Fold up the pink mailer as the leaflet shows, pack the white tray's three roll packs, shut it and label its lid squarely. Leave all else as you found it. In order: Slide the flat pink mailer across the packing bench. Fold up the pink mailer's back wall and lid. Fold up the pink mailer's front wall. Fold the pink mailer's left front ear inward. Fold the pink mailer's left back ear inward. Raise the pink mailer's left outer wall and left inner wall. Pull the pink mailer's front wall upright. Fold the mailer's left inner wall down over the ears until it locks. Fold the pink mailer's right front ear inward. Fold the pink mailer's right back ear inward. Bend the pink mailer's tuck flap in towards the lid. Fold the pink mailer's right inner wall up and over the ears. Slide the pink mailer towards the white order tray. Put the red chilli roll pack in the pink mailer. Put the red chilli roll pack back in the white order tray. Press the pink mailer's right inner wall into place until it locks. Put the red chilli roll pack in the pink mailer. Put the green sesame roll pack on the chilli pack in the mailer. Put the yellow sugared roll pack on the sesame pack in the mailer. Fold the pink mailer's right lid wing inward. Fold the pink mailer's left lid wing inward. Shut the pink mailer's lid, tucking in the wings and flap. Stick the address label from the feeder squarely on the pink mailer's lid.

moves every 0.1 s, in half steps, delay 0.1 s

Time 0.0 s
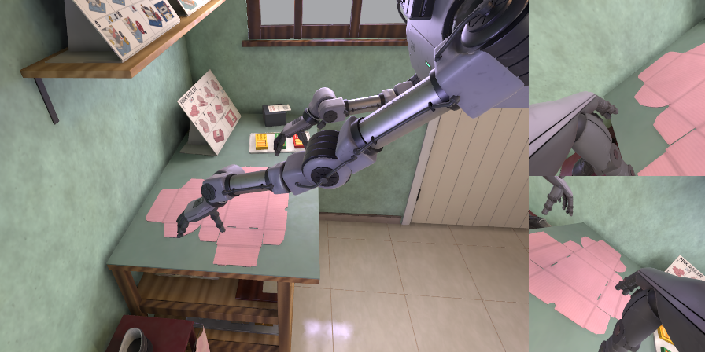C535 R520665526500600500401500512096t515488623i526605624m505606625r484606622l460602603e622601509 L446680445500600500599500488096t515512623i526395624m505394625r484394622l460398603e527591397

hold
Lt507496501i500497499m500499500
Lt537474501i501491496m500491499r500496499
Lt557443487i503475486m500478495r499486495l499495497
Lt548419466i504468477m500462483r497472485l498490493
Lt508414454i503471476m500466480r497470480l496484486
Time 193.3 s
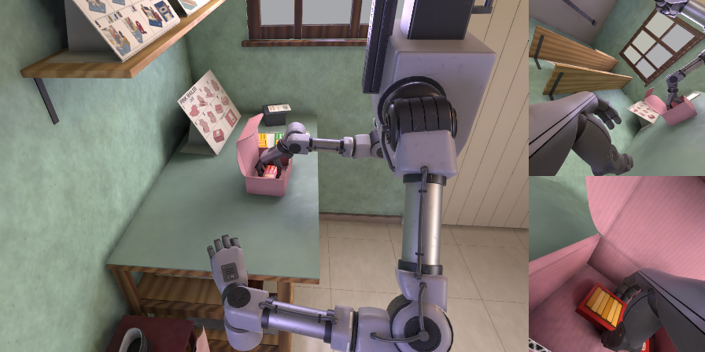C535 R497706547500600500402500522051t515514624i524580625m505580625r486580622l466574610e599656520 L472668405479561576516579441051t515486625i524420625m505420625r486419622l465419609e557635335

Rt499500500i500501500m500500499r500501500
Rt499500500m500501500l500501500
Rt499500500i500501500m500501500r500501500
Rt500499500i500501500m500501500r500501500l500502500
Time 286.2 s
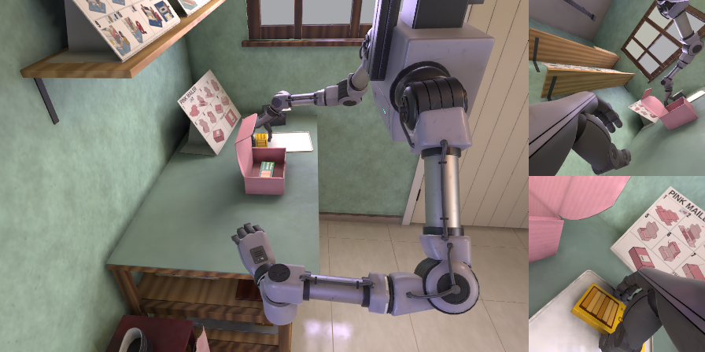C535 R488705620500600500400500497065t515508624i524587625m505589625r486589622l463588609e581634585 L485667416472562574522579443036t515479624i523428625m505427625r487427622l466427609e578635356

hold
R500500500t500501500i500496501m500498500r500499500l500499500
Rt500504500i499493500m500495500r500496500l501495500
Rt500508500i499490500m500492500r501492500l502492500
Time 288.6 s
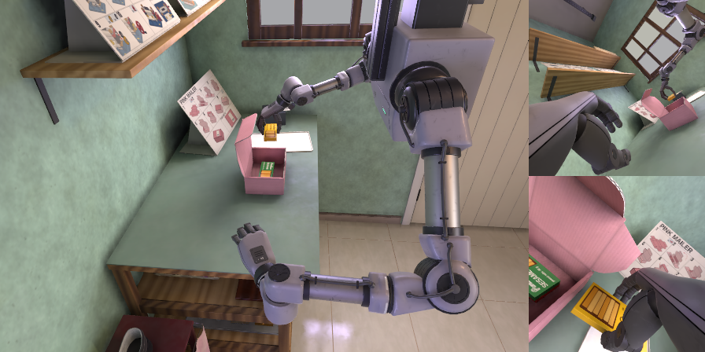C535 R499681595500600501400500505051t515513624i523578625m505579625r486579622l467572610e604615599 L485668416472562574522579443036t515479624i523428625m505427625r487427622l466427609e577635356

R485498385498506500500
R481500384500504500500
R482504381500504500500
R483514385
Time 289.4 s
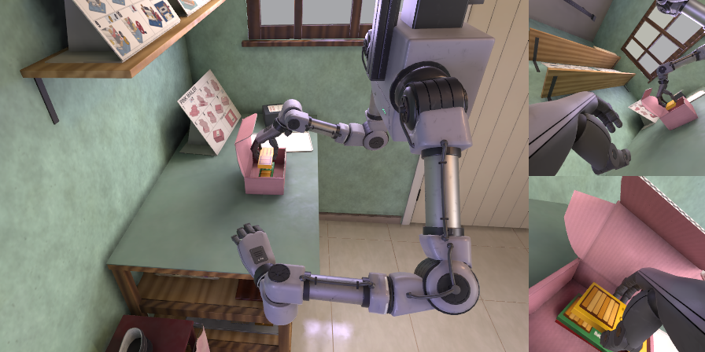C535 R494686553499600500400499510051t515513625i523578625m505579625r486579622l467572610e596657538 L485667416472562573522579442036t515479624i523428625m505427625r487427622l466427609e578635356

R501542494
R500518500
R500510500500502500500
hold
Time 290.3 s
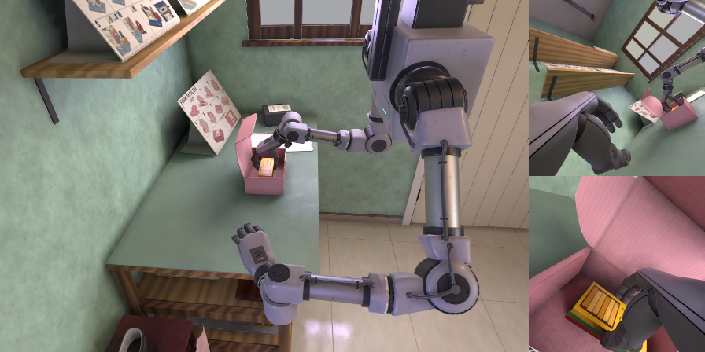C535 R494697550500600500401500510051t515513625i523578625m505579625r486579622l467572610e597658532 L485667416472562574522579443036t515479624i523428625m505427625r487427622l466427609e578635356

Rt500499500i500501500m500501500r500501500 Lt500495500i500504500m500505500l501505500
Rl500501500 Lt500496500i500504500m500505500r500505500l501505500
Ri500501500m500501500r500501500l500502500 Lt500496500i500504500m500505500r500505500l501504500
Rt500499500i500501500m500501500r500501500 Lt500496500i500504500m500505500r500505500l501505500
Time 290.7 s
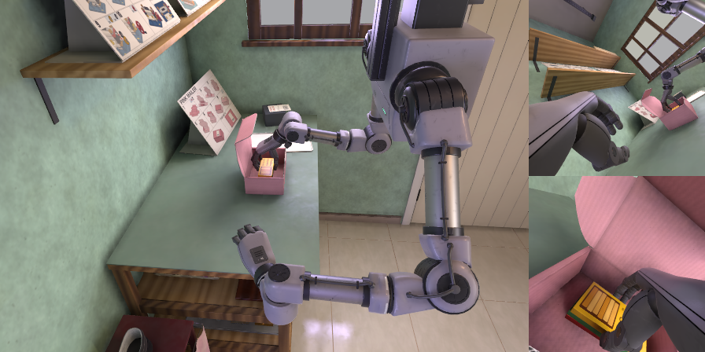C535 R494697550500600500401500511054t515511625i523580626m505580625r486580622l467573610e597658532 L485667416472562574522579443026t515474624i522432625m505433626r487432622l468432609e578635356

Rt500497500i500503500m500503500r500503500l499504500 Lt500496500i500505500m500506500r500505500l501504500
Rt500494500i501506500m500506500r499506500l498507500 Lt500496500i500505500m500506500r500505500l501504500
Rt500496500m500505500l498508500 Lt500496500i500505500m500506500r500505500l501504500
Rt500499500l499507500 Lt500496500i500505500m500506500r500505500l501504500
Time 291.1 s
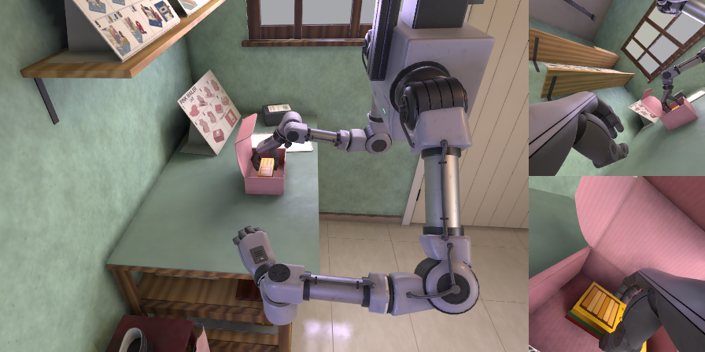C535 R494697550500600500401500511061t515508625i524583626m505584625r486583622l466578610e597658532 L485667416472562574522579443015t515469624i522438625m505440626r488439622l469438609e578635356

Lt500496500i500505500m500506500r500505500l501504500
Rl499503500 Lt500496500i500505500m500506500r500505500l501505500
Lt500496500i500505500r500505500l501505500
Rl500502500 Lt499496500i499505500r500504500l501504500
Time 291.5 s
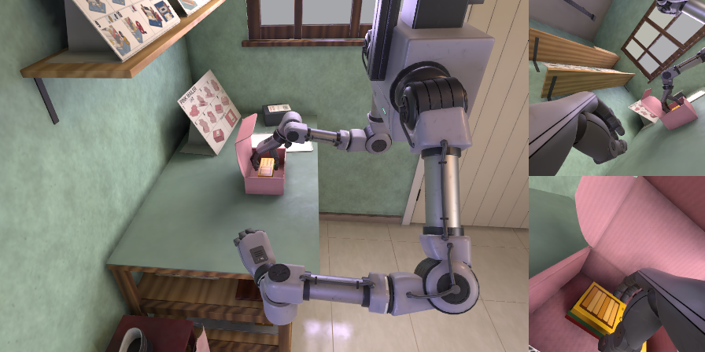C535 R494697550500600500401500511065t515507625i524586626m505586625r486586622l464585610e597658532 L485668416472562574522579443003t516464624i521444625m505448626r489445622l470443609e578635356

R500494500 Lt499496500
R502462500500496502500 Lt500495500
R504430501501492504500 Lt501496499i500503499m500501499l500501500
R513428506499486508500 Lt502486495i499509497m500504498
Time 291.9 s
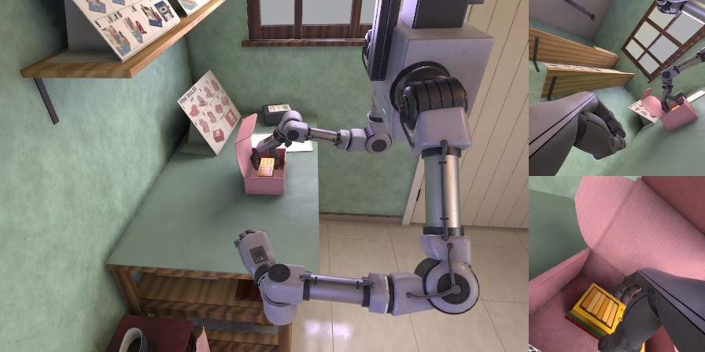C535 R494694550499600500400499510065t515507625i524586626m505586625r486586622l463587610e597658533 L485667416472562574522579443000t515460625i521448626m505450626r489449622l471447609e578635356

R520450509498478512500 Lt502484493i499510496m500504497
R524468511496472517500 Lt501492497i500506498m500502499
R524478513497470519500i500499500m500498500r500499500l500499500 Lt501498500i500503499m500501500
R522484511496470517500t500503500i500496500m500495500r500495500l501496500 Lt501499499i500502499m500501500
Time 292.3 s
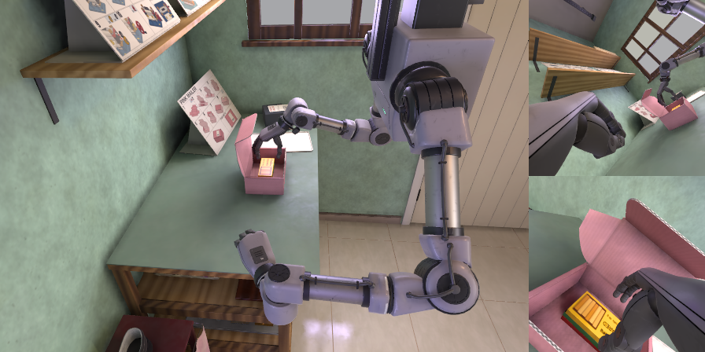C535 R497683551491600499401491495065t515507625i524586626m505586625r486586622l464587610e604654546 L485667416472562574522579443000t515457624i521449626m505450625r489449622l471448609e577635356

R524486511496472517500m500495500
R524486511497472519500t500503500i500495500m500495500r500495500l501497500
R524488511496472517500t500503500i500495500m500495500r500495500l501497500
R513492506498482510500t500503500i500495500m500495500r500495500l501497500
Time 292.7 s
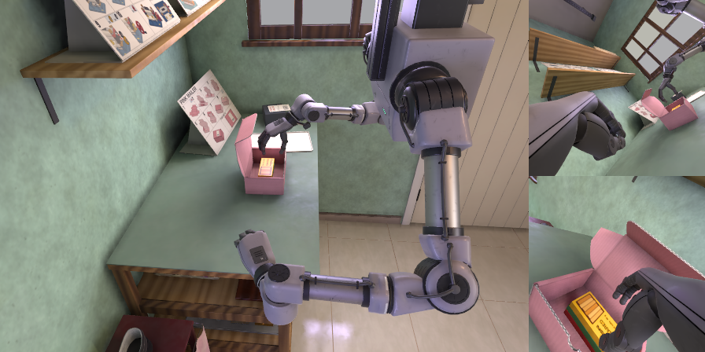C535 R501679553480598494405479476057t515509625i524582626m505581625r486581622l464583610e615643567 L485667416472562574522579443000t515459624i521449625m505450625r489449622l471448609e577635356

R504498501499494504500t500503500i500495500m500495500r500495500l501497500
Rt500504500i500495500m500495500r500495500l501497500
R500502500t500504500i499495500m500495500r500495500l501497500
Rt500504500i499494500m500495500r500495500l501497500
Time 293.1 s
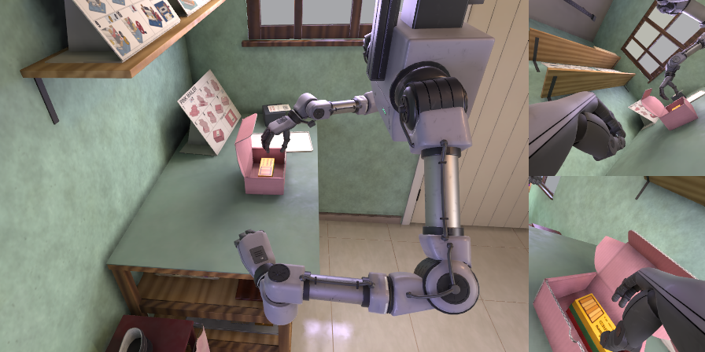C535 R503678554475597492409474468047t515513625i523576626m505574625r487575622l465579610e617636575 L485667416472562574522579443000t515459624i521449625m505450625r489449622l471448609e577635356

Rt500505500i499494500m500495500r500495500l501497500
Rt500505500i499494500m500495500r500495500l501497500 L500500500
Rt500506500i499494500m500495500r500494500l501497500 Lt501496499i500503499
Rt500506500i499494500m500495500r500494500l501497500 L500500502
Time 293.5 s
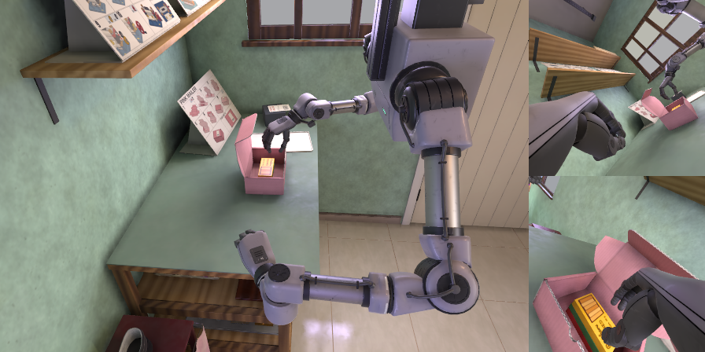C535 R503678554475597492409474468034t515519625i522568626m505568625r487568622l466575610e617636575 L485667416472562574522579443000t515459624i521449625m505450625r489449622l471448609e578635356

Rt500506500i499494500m500495500r501494500l501497500
Rt500506500i499494500m500495500r501494500l501496500
Rt500506500i499494500m500495500r501494500l501496500
Rt500506500i499493500m500495500r501494500l501495500
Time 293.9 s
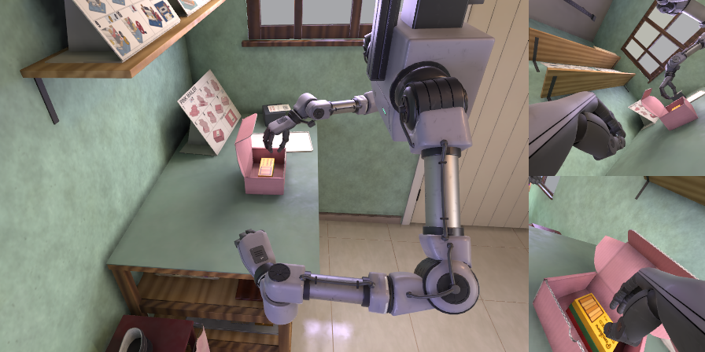C535 R503678554475597492409474468020t515526625i522560626m505562625r488561622l467571610e617636575 L485668416472562574522579443000t515459624i521449625m505450625r489449622l471448609e578635356

Rt500506500i499493500m500495500r501494500l501494500
Rt500506499i499494499m500495500r501494500l501494499
Rt499506500m500495500l501493499
Rt499506500m500495500l501494500 Lt500497499 B500497500
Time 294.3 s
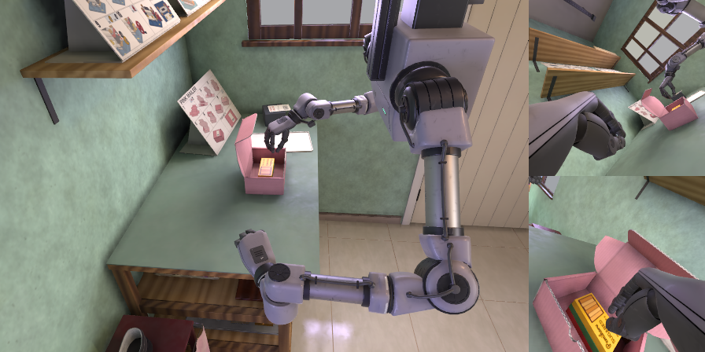C535 R503678554475597492409474468005t516533625i521552626m505555625r489553622l469563610e617636575 L485668416472562574522579443000t515459624i521449625m505450625r489449622l471448609e578635356

Rt500505500 B501488499
Rt500506500l501496500 B503476498
Rt501509497i500496499m500497499l501494500 B505464497
Rt502521492i499489496m500495497 B506453496
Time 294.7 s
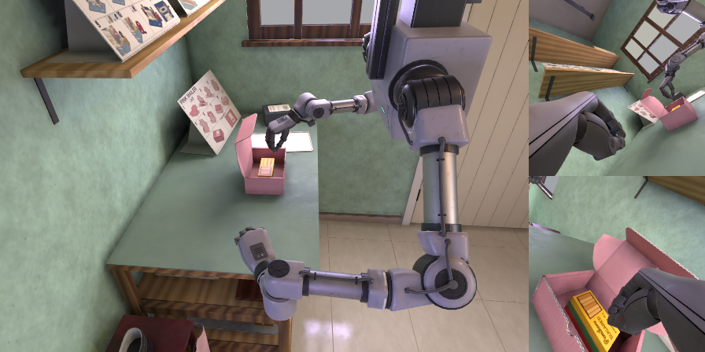C535 R503679558475597492409474469000t515539625i521551625m505550626r489551622l470557609e617636580 L485667420472562573522579442000t515459624i521449625m505450625r489449622l471448609e577635360

Rt503520491m500495497 Lt501496499 B507444496
Rt502511495i499493497m500497498 B508438496
Rt501503499i500497499m500499500 B509433495
Rt501501499i500498499m500499500 B508433495
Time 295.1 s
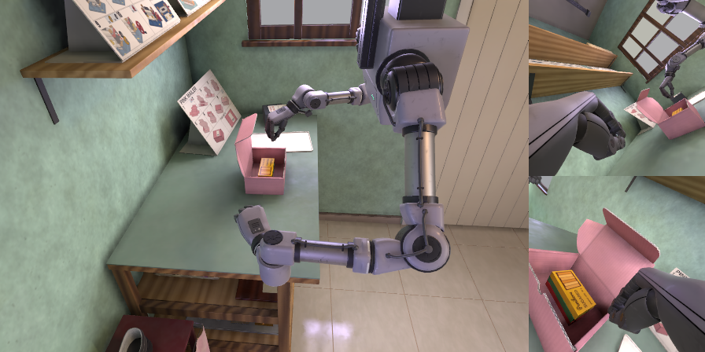C535 R503679581475597492408474470000t514543624i521551626m505550625r489551622l471552609e617636601 L483667444473562574522579442000t515459624i521449625m505450625r489449622l471448609e575635382

Rm500499500 Lt500497499 B508434495
B507438495
B507443495
B506452496
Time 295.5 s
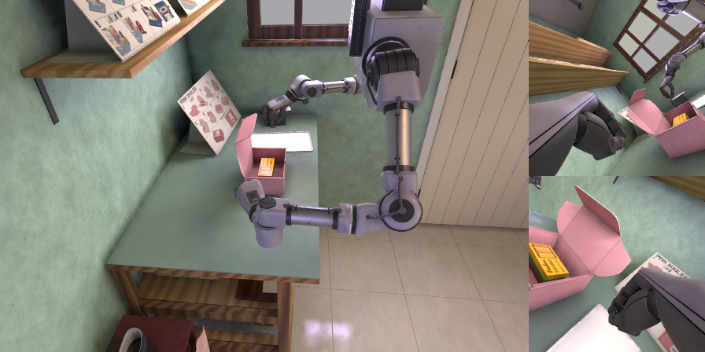C535 R503679611475597492408474471000t515541624i521551625m505549625r489551622l471552609e618636629 L481668474474562574521579442000t515459624i521449625m505450625r489449622l471448609e572635410

Lt501497499 B505461497
Lt501496499 B504473498
B502487499
hold
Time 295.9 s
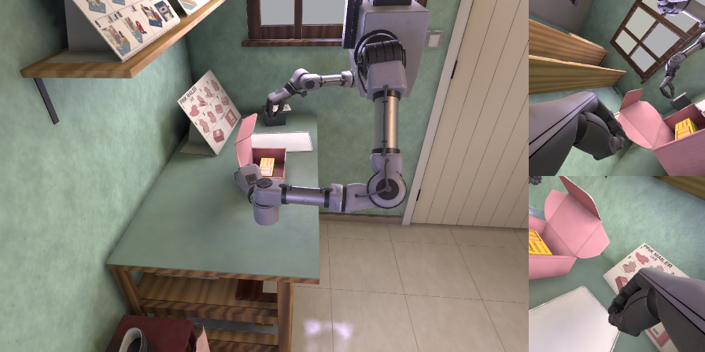C535 R503678630475597493408474472000t515541624i521551625m505549625r489551622l471552609e618636645 L480668492475561575520579442000t515459624i521449625m505450625r489449622l471448609e570635427

hold
Lt500497499
hold
hold
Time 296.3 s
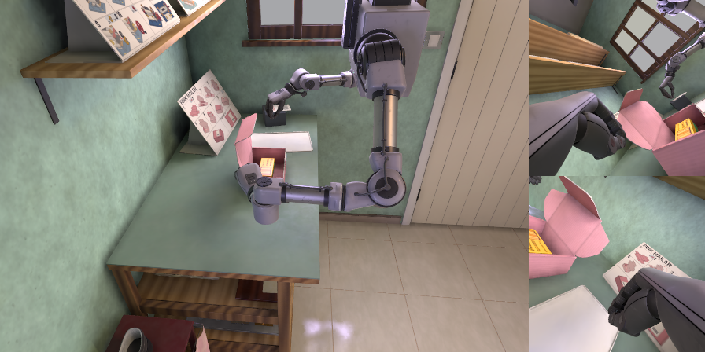C535 R503679629475597493408474472000t515541624i521551625m505549625r489551622l471552609e618636646 L480667492475562575520579442000t515459624i521449625m505450625r489449622l471448609e570635428

Lt501497499
hold
hold
R491498494491488506500 L512534512500514500500
R483496487481476510500 L524566522500530500500
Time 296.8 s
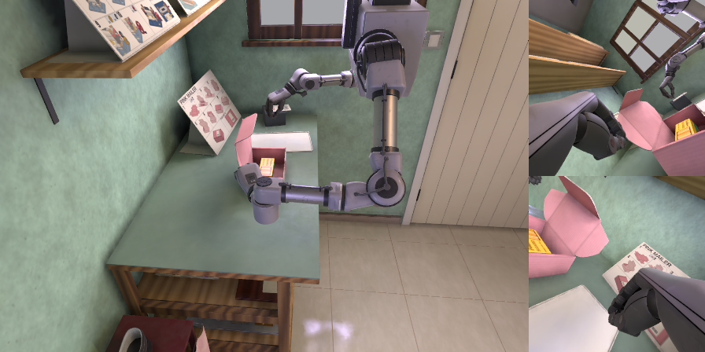C535 R503678630475597493408474472000t515541624i521551625m505549625r489551622l471552609e618636646 L480668492475562575520579442000t515459624i521449625m505450625r489449622l471448609e570635428

R478492490476470513500 L529584533500538500500
R478492490476470513500 L529582533500538500500
R477492484474470513500 L531584537500538500500
R477492486476472513500t501504499i500497499 L529576547498534500500
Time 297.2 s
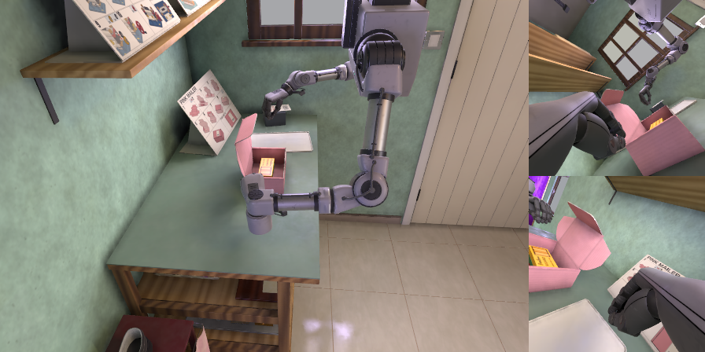C535 R499677626471592474417462460000t515541624i521551625m505549625r489551622l471552609e613629657 L486683498492561579506579439000t515459624i521449625m505450625r489449622l471448609e563645443

R477492486476472513500 L525556569498526500500
R477492486476470513500 L517534582498516498500t501496499
R477492484474470513500 L511516559
R474492482474468513500 L504504524t500497499
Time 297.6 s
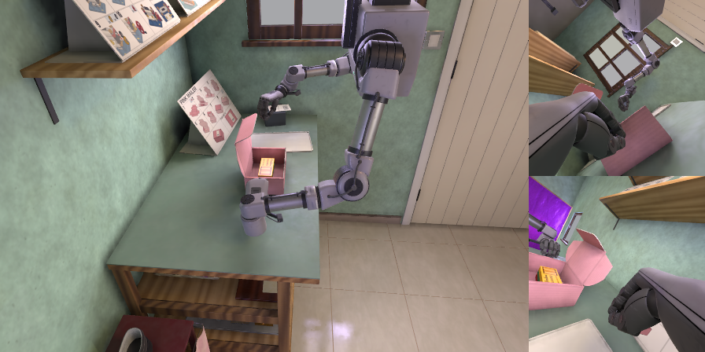C535 R495676622470584454429448452000t515541624i521551625m505549625r489551622l471552609e603629661 L492695511507561579495579439000t515459624i521449625m505450625r489449622l471448609e557652459

R474494480474470513500i500498499
R474494480474470513500
R475494484476470511500
R474494482476470513500 L498500502
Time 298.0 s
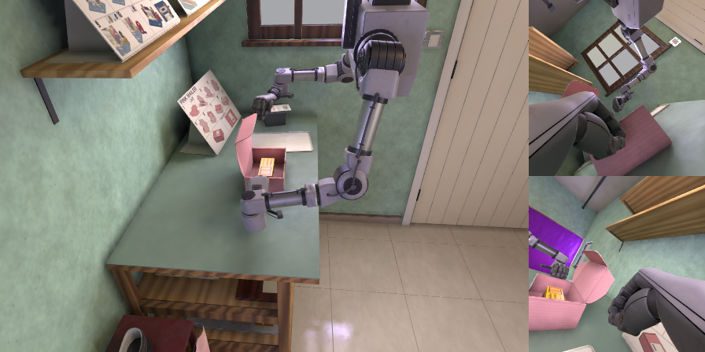C535 R490674618475571434446433449000t515541624i521551625m505549625r489551622l471552609e590637655 L493695514508562578494579439000t515459624i521449625m505450625r489449622l471448609e557652461

R474496479476470513500 Lt501496499
R476496478478470512500
R473496477478470512500
R472496471478470512500
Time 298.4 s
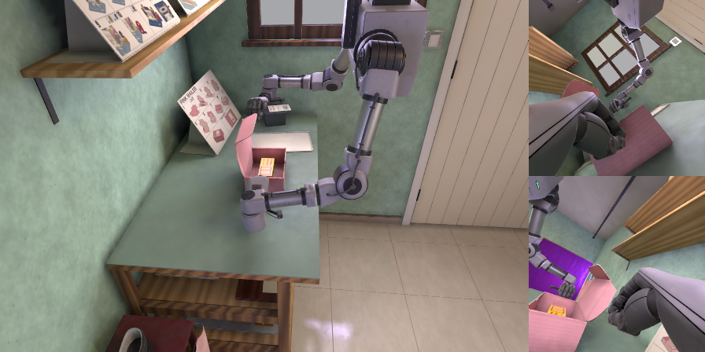C535 R485672613485556419463420452000t515541624i521551625m505549625r489551622l471552609e572642646 L493695514508562578494579439000t515459624i521449625m505450625r489449622l471448609e557652461

R472496448479474510500
R477496433485478507500 Lt500497499
R487498452493488503500
hold
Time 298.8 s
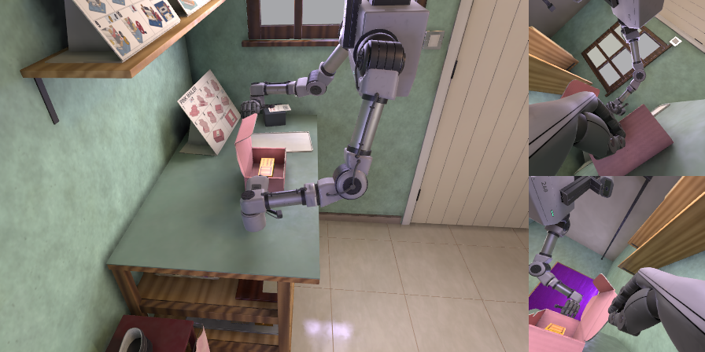C535 R480671606496544410477412458000t515541624i521551625m505549625r489551622l471552609e554642636 L492695514508562578494579439000t515459624i521449625m505450625r489449622l471448609e557652461

R500500502500500500500 Lt501497499
hold
hold
hold
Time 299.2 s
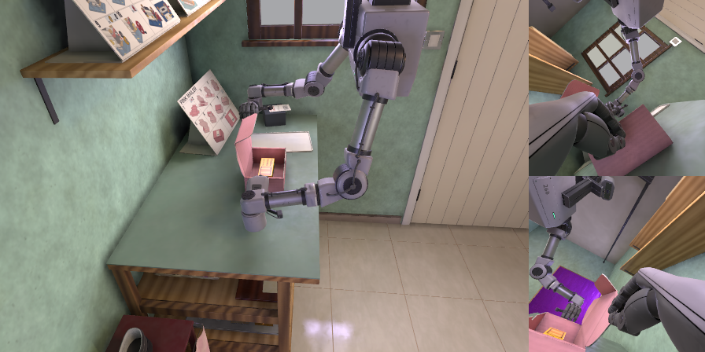C535 R480671601499541409480411460000t515541624i521551625m505549625r489551622l471552609e552642634 L493695514508562578494579439000t515459624i521449625m505450625r489449622l471448609e557652461

hold
hold
R500502498 L502500498
hold
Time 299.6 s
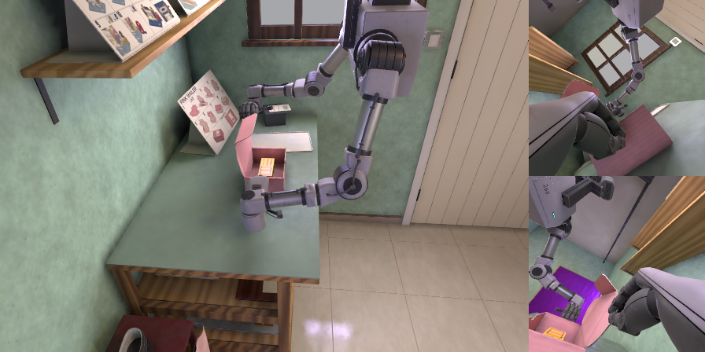C535 R480671601498541409480411460000t515541624i521551625m505549625r489551622l471552609e552642634 L493695514508562578494579439000t515459624i521449625m505450625r489449622l471448609e557652461

hold
hold
R499500492 L500500512
R499500484 L502500520
R504498479 L501500518
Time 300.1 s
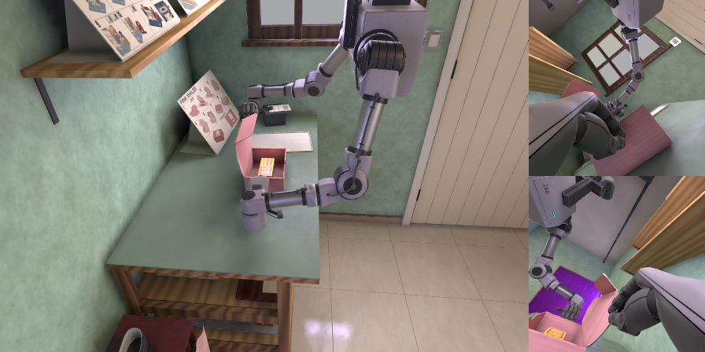C535 R480671601498541409480411460000t515541624i521551625m505549625r489551622l471552609e552643634 L493695514508562578494579439000t515459624i521449625m505450625r489449622l471448609e557653461

R512498479
R534496475501502504500
R554494474501502506500
R560494474501502506500i500497499
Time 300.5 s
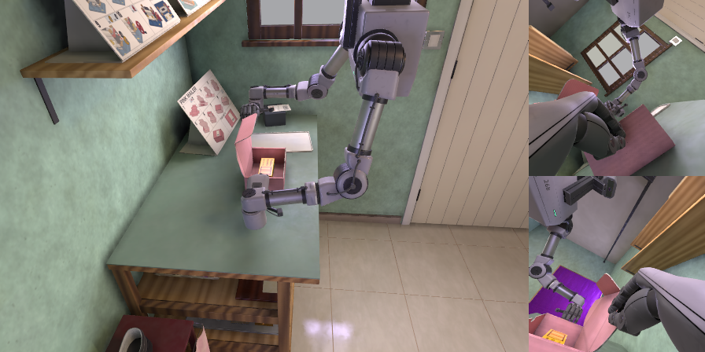C535 R482670596498542409480411459000t515541624i521551625m505549625r489551622l471552609e558646632 L493695517508562578494579439000t515459624i521449625m505451625r489449622l471448609e558653463

R548494473499502506500
R537496469499502504500r500501500
R530498464
R526500456500502498500 Li500501500m500499500
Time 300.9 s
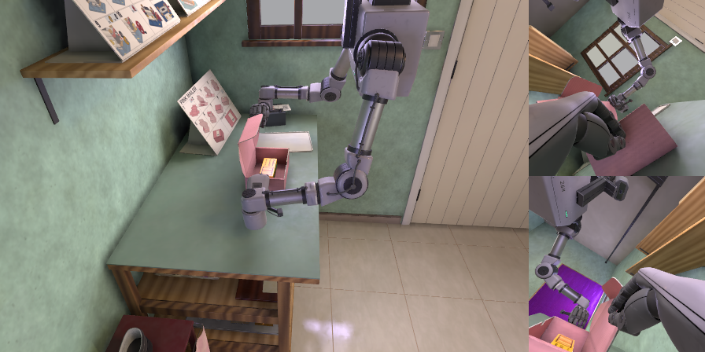C535 R492669591494542410484410459000t515541624i521551625m505549625r489548621l471552609e572649633 L493695516508562578494579439000t515460624i521450625m505452625r489449622l471448609e558653463

R517502452500504498500
R514506444502510498500
R510506443502518498500
R503504442502526498500
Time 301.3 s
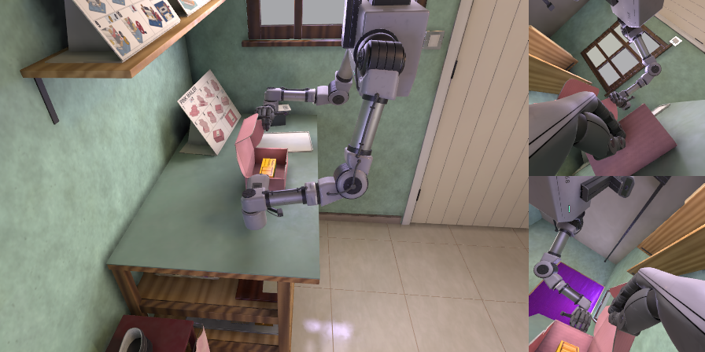C535 R496669582490543410482410459000t515541624i521551625m505554627r489546619l471552609e580652629 L493695516508562578494579439000t515460624i521450625m505451625r489449622l471448609e558653463

R496502448502526498500m500496498
R497500482500510500500
R502500520498490500500
R500498543498480500500
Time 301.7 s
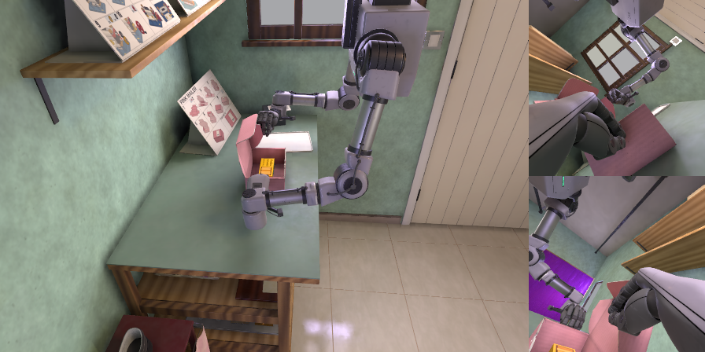C535 R496669573478544413475411461000t515541624i521551625m505550626r489549621l471552609e588655623 L493695516508562578495579439000t515460624i521449626m505451625r489449622l471448609e558653463

R498498543498480500500 L497498496i500502499
R495500540498482500500 L491492463502502500500
R492502542498484498500 L481482432505500495500
R487514551504488497500 L464462427512498488500
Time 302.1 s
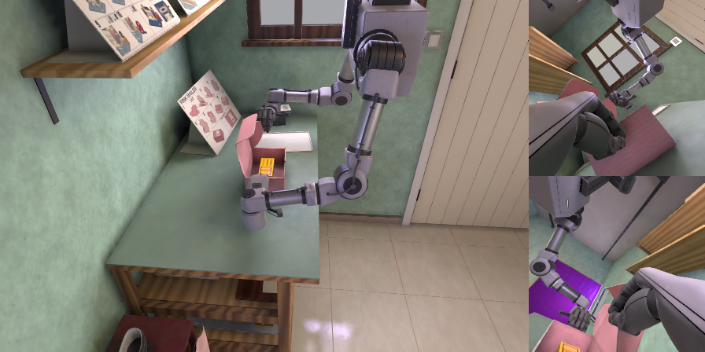C535 R497669582490543410481410460000t515541624i521551625m505550626r489550621l471552609e581652629 L493695514508561579494579439000t515459624i521449625m505450625r489449622l471448609e557652461

R490532557507494497500 L453444444517498483500
R502558542514496501500 L444430464521498480500
R515580515522496510500 L444428474521498480500
R525590491525494514500i500498499 L442426486517498483500
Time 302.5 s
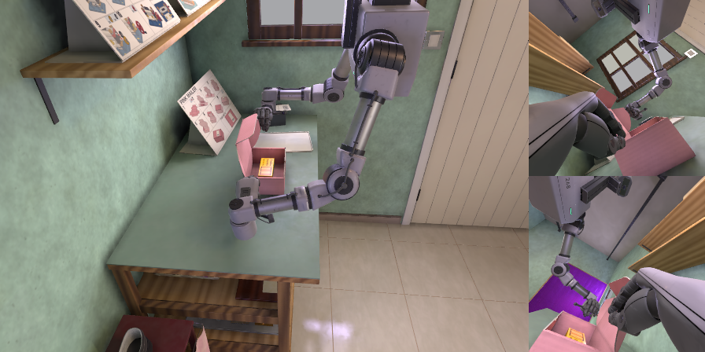C535 R495675592495547412483413454000t515541624i521551625m505550626r489550621l471552609e574650633 L484684503513551585504585448000t515459624i521449625m505450625r489449622l471448609e547647454

R525586479523496514500 L447432500512498488500
R515566461518496511500 L465456509507500495500
R505540442514498508500
R502518455 L500500500
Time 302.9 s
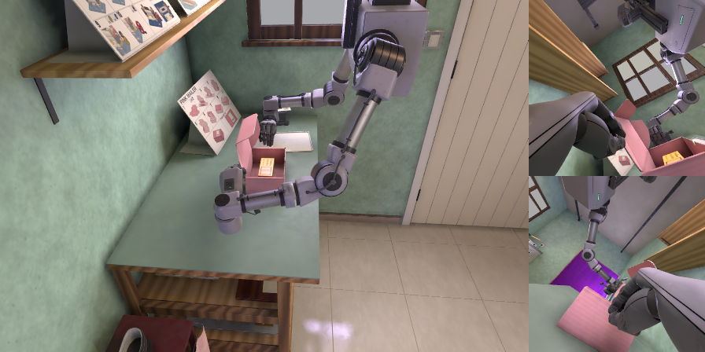C535 R500693588493559420492419441000t515541624i521552625m505550626r489550621l471552609e573652627 L474670502517542589512589456000t515459624i521449625m505450625r489449622l471448609e539643454

R503506481
R500500500
hold
hold
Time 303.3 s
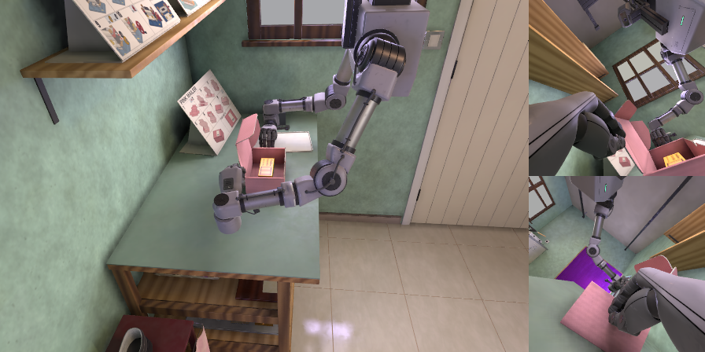C535 R500695582492562422493421439000t515541624i521552625m505550625r489550621l471552609e574654622 L474670502517542589512589456000t515459624i521449625m505450625r489449622l471448609e539643454

R500500500
R498500500500498500500 L503500506500498500500
R496500501500496500500 L508500513500496502500t501496499i500503499
R496500499500496500500 L514500518500496502500
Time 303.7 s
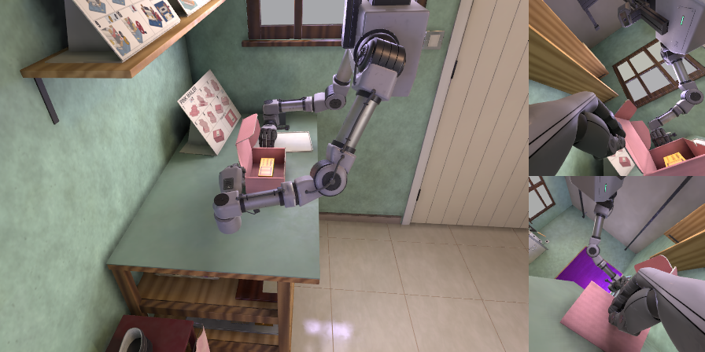C535 R500695582492561422494421439000t515541624i521552625m505550625r489550621l471552609e574654622 L474670502516542589512589456000t515459624i521449625m505450625r489449622l471448609e539644454

L514498520
L518498519500498502500
L528498517501498506500t500497499
L536498516501498508500
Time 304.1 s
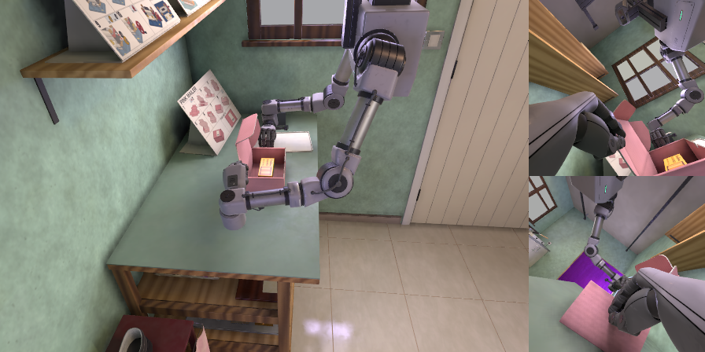C535 R499695582494561421495421439000t515541624i521552625m505550625r489550621l471552609e572654622 L477670506514542590512589456000t515459624i521449626m505451625r489449622l471448609e545646454

L542498517501498508500
L543496520
L541496525500498502500
L535498532
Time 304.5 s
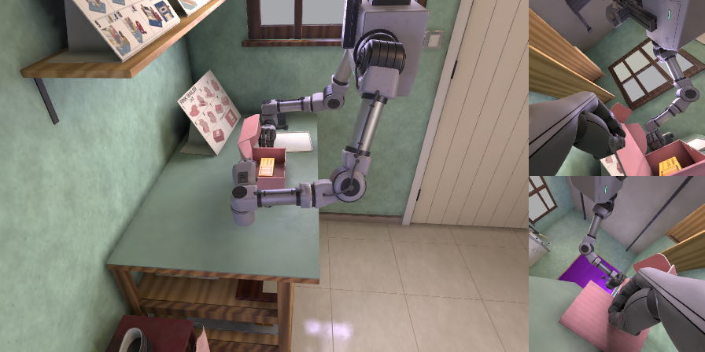C535 R499695582494561421495421439000t515541624i521552625m505550625r489550621l471552609e572654622 L484669509510542590508590457000t515459624i521449625m505450625r489450621l471448609e554648452

Ri500497499 L528500540500498500500
L523502547500494498500
L519502549498484498500
L516504554498476498500
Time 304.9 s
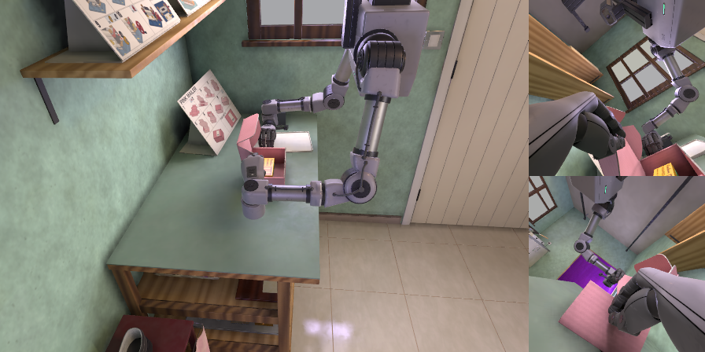C535 R499695582494561421495421439000t515541624i521551625m505549625r489550621l471552609e572654622 L490669516508543590509590457000t514459624i521449625m505449625r489451621l471448609e562651454

L510502555498472500500
Rt501501500i500500501m500503500r500503501l499503500 L505500536
Rt500488502i501513502m500515502r499513502l498512502 L501498496500502500500
R497494519498500498500t500474502i502526501m500525502r498523501l495524501 L496498466502516500500
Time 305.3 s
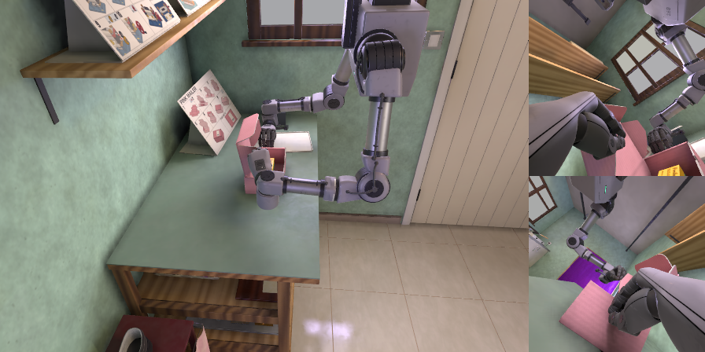C535 R499695582494561421495421439000t515541624i521552626m505550625r489551622l471553609e572654622 L492669527494544590516589457000t514459624i521449625m505450625r489451621l471448609e573653458

R494484556495500495500t500471500i503528499m500527501r498525500l494527499 L490498455502520500500
R486462576492502489500i502522499m500517499r499516499 L489500461502520500500
R473434562486504480500i501511498m500511498r499510499 L487500466502518500500
R463416531481504473500i500504499m500506499r499506499 L478500449502512498500t501500500i500500499m500498500r500496501l499497501
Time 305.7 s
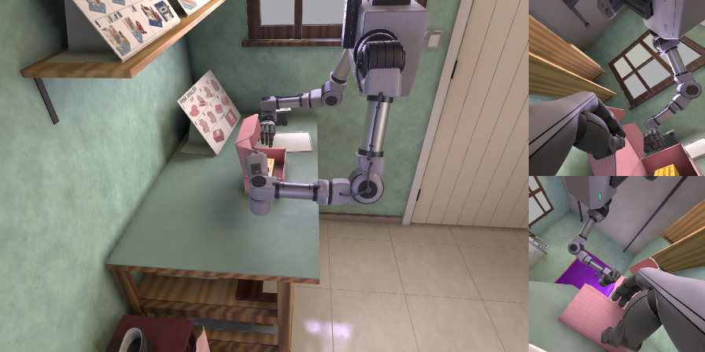C535 R498692591495559419491419441052t515513625i524581626m505578626r486578623l465582610e570651628 L491669519504543590511590457000t514459624i521449625m505450625r489450621l471448609e565651454

R460412514476504470500l500501500 L464496427500508492500t500512501i501489501m500488501r499486502l497488502
R459412508476506470500i500499500 L457490421499504486500t500526501i502476501m500472501r498476501l495475501
R457408510476506470500 L454480431503502481500t500529500i503471500m500470500r498474500l494473499
R459408508476504470500 L460468459504500477500m500480499r499484499
